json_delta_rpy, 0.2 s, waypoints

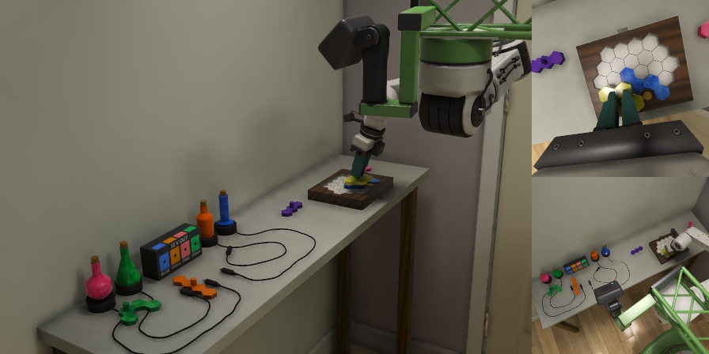R 629 -334 885, 31 -8 -95, -24 -97 1, 12. Base. Camera 142 1310 1484, 40 -85 -34, -91 -42 -4

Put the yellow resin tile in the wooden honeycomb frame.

{"arm": {"position": {"x": 1.4, "y": 0.6, "z": -8.3}, "grip": 0.00}, "base": {"forward": 0.2, "left": 0.1, "turn_left": 0.0}}
